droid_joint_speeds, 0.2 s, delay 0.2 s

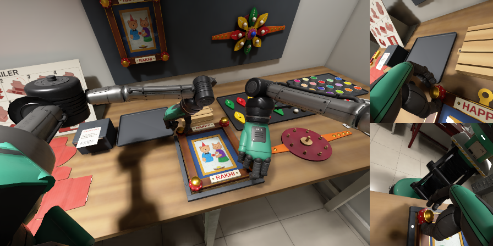R joints 97 -2 -105 55 121 -106 -140, 451 22 59, 0 0 -100, -96 -29 0, 36, tips 15 21 125, 24 72 125, 6 72 125, -10 40 66, -22 39 59. L joints 88 52 -91 103 58 -111 138, 493 302 60, 0 0 -100, -1 -100 0, 36, tips 15 -21 124, 24 -72 126, 6 -72 125, -10 -40 66, -21 -39 60. Torso joints 223. Base. Head 30 35. Camera 141 44 479, 62 41 -67, 49 -87 -7

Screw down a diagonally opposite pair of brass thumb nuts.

[0.00, 0.01, 0.01, 0.00, 0.01, 0.02, 0.08, 0.77, 0.000, 0.009, 0.000, 0.000, -0.016, 0.000, 0.000, -0.012, 0.000, 0.000, 0.000, 0.000, 0.000, 0.000, 0.000, 0.01, 0.02, -0.03, 0.04, -0.05, 0.01, -0.09, 0.75, 0.000, -0.007, 0.000, 0.003, 0.015, 0.000, 0.000, 0.010, 0.000, 0.000, 0.000, 0.000, 0.000, 0.000, 0.000, 0.000, 0.000, 0.000, 0.00, 0.00, 0.00]
